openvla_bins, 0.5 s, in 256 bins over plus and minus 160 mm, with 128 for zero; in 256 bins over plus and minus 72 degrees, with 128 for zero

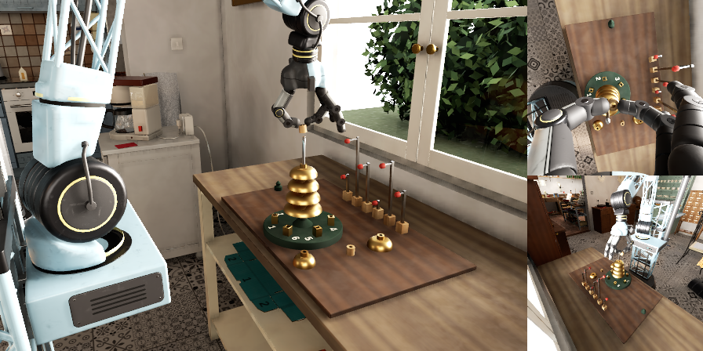R 104 -133 1063, 3 82 57, 98 -14 15, 11, tips 0 -21 158, 30 95 176, 0 14 159, -30 95 176. Base. Camera 529, -2 -94 -33

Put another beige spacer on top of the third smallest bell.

128 140 102 128 128 128 1 128 128 128 128 128 128 128 128 128 128 128 128 128 128 128
